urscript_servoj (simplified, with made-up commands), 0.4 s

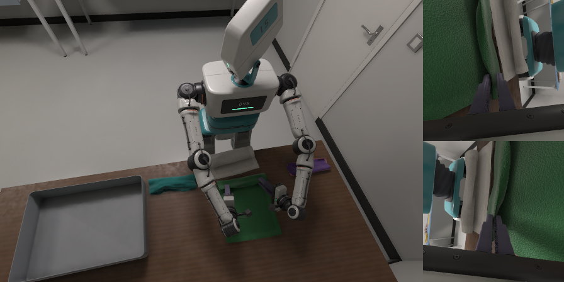R joints 76 2 -112 24 138 -114 -61, 407 -92 832, -80 20 -56, 57 0 -82, 6. L joints 73 6 -99 30 127 -114 -56, 403 98 832, -80 -21 -56, -57 -1 82, 14. Torso joints 346. Base. Camera 718 -305 1888, -49 15 -86, 19 98 6
right: servoj([1.3213, 0.0343, -1.9624, 0.4272, 2.4048, -1.9843, -1.0668])
right: rq_move(244)
left: servoj([1.2796, 0.1103, -1.7301, 0.5318, 2.2095, -1.9884, -0.9856])
left: rq_move(227)
set_torso([0.346])
set_base([0.000, 0.000, 0.0000])

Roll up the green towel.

right: servoj([1.3375, 0.0501, -1.9556, 0.4613, 2.4038, -1.9744, -1.0533])
right: rq_move(226)
left: servoj([1.2911, 0.1264, -1.7237, 0.5594, 2.2099, -1.9841, -0.9727])
left: rq_move(225)
set_base([0.000, 0.000, 0.0001])
